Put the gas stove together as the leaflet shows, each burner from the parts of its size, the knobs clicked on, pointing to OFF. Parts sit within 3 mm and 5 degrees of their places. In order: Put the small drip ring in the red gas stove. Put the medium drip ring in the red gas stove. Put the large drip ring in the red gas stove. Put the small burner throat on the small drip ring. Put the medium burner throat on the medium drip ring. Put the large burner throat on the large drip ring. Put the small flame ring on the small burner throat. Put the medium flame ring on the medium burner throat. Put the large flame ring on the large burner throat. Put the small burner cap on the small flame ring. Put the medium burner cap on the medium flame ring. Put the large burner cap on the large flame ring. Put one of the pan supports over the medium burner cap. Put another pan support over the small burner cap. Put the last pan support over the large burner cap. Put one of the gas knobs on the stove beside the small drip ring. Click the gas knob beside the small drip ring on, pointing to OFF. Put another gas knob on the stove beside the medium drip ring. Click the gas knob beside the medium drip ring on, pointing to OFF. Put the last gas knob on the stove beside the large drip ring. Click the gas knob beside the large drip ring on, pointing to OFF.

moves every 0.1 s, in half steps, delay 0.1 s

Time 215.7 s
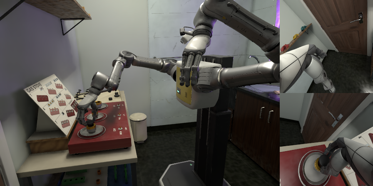C516 R428599457500600500432500427041t514521634i526578636m507579635r488547560e474528559 L542533396500600500553500585104t509510633i525388635m506387635r489387631e625525386

R502496506t500515497i500493498
Rt500514497
Rt500515497
Rt500515497i499493499
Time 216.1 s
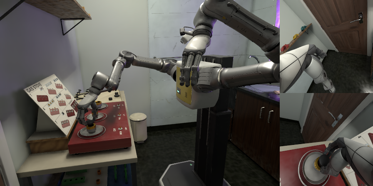C516 R428599458500600500432500427041t514521634i527578635m507579635r488547560e474528560 L542533396500600500553500585104t509510633i525388635m506387635r489387631e625525386

R504498502502500503500t500515497
R511498502505500506500t500515497
R514498502507500510500t500515498
R510498503508500511500t500514498
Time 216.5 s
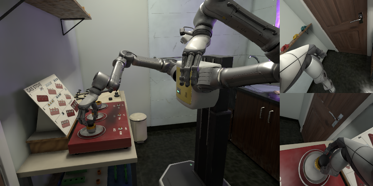C516 R429599458497600503432500427041t514521634i526578635m507579635r488547560e474527559 L542533396500600500553500585104t509510633i525388635m506387635r489387631e625525386

R506502501511500512500t500515497
R506506501511498512500t500515497
R506506498510498510500t500515497
R506502498t500515497
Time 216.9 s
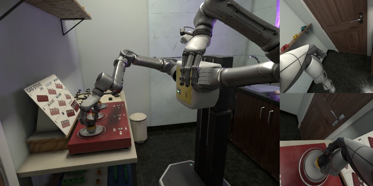C516 R430600457488599511432500426041t514521634i526578635m507579635r488547560e475526555 L542533396500600500553500585104t509510633i525388635m506387635r489387631e625525386

R506500498499502498500t500515497
R504502502492500493500t500515497
R498504507488500487500t500515497
R496504511483500483500t500515497
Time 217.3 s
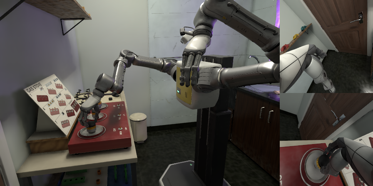C516 R430601457493599507432500426041t514521634i526578635m507579635r488547560e475528556 L542533396500600500553500585104t509510633i525388635m506387635r489387631e625525386

R493502510484500485500t500515497e490516520
R498500507491500492500t500515497
Rt500515497
Rt500514497
